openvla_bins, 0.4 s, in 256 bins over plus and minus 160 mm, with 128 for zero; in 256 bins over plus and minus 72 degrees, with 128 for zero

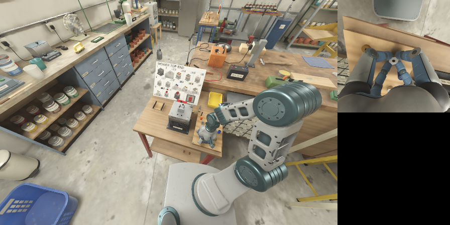R 238 186 772, 0 60 80, -67 -59 45, 17, tips 0 -18 157, 19 0 157, 0 19 157, -21 0 157. Base. Camera 748, 0 -60 -80

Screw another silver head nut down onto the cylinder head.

126 105 102 128 118 115 4 128 128 128 128 128 128 128 128 128 128 128 128 128 128 128
